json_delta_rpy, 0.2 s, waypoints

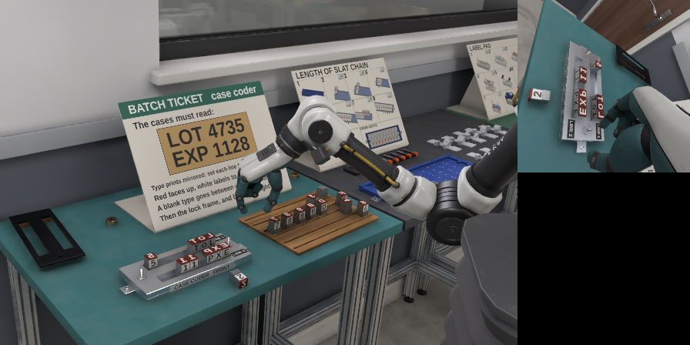R 503 -304 121, 7 -15 -99, 92 39 1, 19, tips 15 23 124, 15 70 125, 6 43 74, -10 40 66, -21 39 60. Base. Camera 335 744 637, 14 -91 -38, -98 -17 5

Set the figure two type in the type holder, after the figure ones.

{"arm": {"position": {"x": 3.4, "y": -2.4, "z": -2.1}, "rotation": {"roll": -8.6, "pitch": -3.5, "yaw": 6.2}, "grip": 0.20, "thumb": {"thumb_x": 0.0, "thumb_y": -0.5, "thumb_z": -0.3}, "index": {"index_x": -0.2, "index_y": 0.1, "index_z": 0.0}, "middle": {"middle_x": -0.1, "middle_y": -0.1, "middle_z": 0.0}, "ring": {"ring_x": -0.1, "ring_y": 0.3, "ring_z": -0.2}, "little": {"little_x": 0.3, "little_y": 0.0, "little_z": 0.1}}, "base": {"forward": 0.0, "left": -0.1, "turn_left": 0.0}}
